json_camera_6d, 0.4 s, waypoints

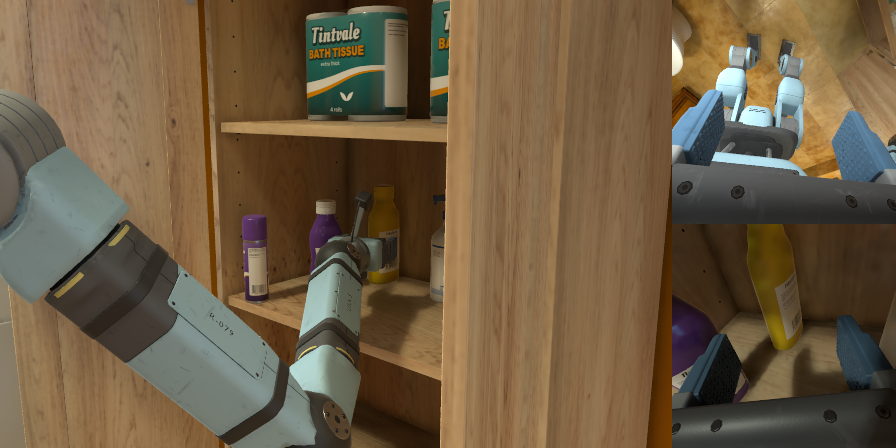R 63 42 1216, 35 -13 93, 94 5 -34, 83. L -550 -105 935, 1 98 19, 100 -1 0, 94. Camera 378, -1 -98 -19
{"right": {"position": [0.063, 0.042, 1.216], "rotation": [0.006, -0.990, -0.142, 0.938, 0.054, -0.341], "gripper": 0.083}, "left": {"position": [-0.550, -0.105, 0.935], "rotation": [-0.006, -0.189, 0.982, 1.000, -0.010, 0.004], "gripper": 0.094}}

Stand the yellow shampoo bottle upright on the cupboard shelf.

{"right": {"position": [0.082, 0.039, 1.267], "rotation": [0.004, -0.990, -0.141, 0.950, 0.048, -0.309], "gripper": 0.083}, "left": {"position": [-0.550, -0.105, 0.935], "rotation": [-0.006, -0.189, 0.982, 1.000, -0.010, 0.004], "gripper": 0.094}}
